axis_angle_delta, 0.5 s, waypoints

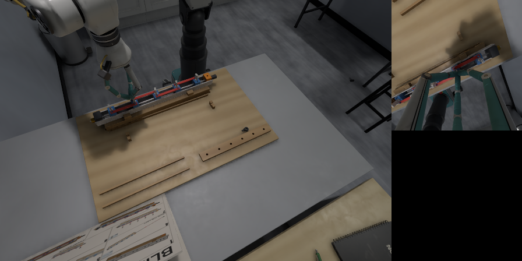R 400 -421 106, 1 0 -100, -84 -55 -1, 0, tips 0 -2 199, 6 5 200, -4 6 198. Base. Camera 850 -419 607, -43 23 -87, 43 90 3

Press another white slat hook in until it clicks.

position: 0.0 0.4 1.4; rotation: -0.20 0.98 0.02 0.5; thumb: 0.0 0.4 0.0; index: -0.5 -0.4 -0.2; middle: 0.5 -0.6 -0.1
base: -0.1 0.0 0.0
